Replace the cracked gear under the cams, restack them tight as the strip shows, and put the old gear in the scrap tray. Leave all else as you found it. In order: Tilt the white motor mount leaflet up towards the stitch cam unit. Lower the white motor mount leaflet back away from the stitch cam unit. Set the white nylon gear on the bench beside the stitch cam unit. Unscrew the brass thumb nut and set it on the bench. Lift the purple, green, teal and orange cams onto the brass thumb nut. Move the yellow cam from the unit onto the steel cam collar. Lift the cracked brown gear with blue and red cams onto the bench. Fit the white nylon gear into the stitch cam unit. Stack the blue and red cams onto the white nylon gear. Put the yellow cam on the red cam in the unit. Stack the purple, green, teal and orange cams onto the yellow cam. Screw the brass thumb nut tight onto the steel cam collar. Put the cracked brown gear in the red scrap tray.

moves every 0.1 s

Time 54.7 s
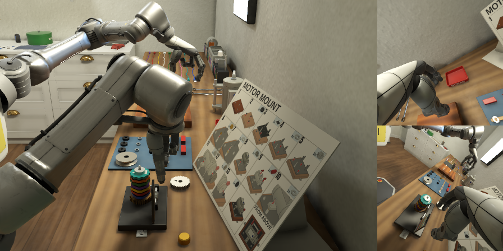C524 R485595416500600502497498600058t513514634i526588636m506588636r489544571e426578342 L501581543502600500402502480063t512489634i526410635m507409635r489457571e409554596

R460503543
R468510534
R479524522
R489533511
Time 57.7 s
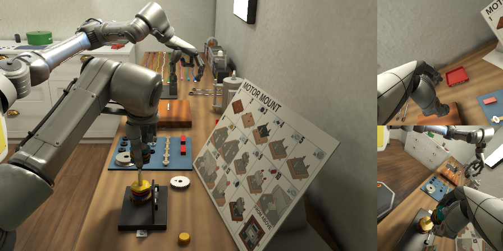C524 R475595427500600502496498600041t514522634i526579635m506580635r489545561e426580342 L501581543503600500402502480063t512489634i526410635m507409635r489457571e409554596

R526494468t500511498r500501499e499493498
R535498459t500511498
R539499454t500511498
R538501454t500511498
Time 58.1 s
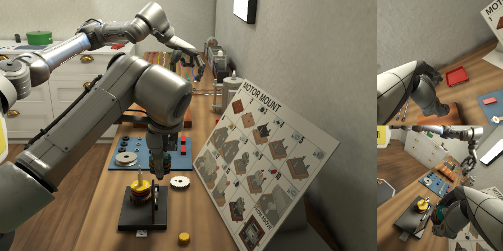C524 R489594411499600503496497600041t514522634i526579635m506580635r489546560e426577342 L501581543503600500402503480063t512489634i526410635m507409635r489457571e409554596

R532509461t500511498
R524520471t500511498
R514532482t500511498m500494498
R506538491t500511498
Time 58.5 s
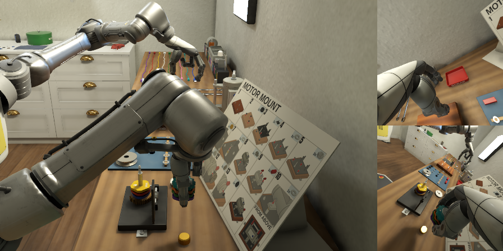C524 R500602399499600503496497600041t514522634i526579635m506580635r489546560e428580344 L501581543503600500402502480063t512489634i526410635m507409635r489457571e409554596

R501533497t500511498e498516499
R499522499t500511498
R498510500t500511498
R498503500t500511498
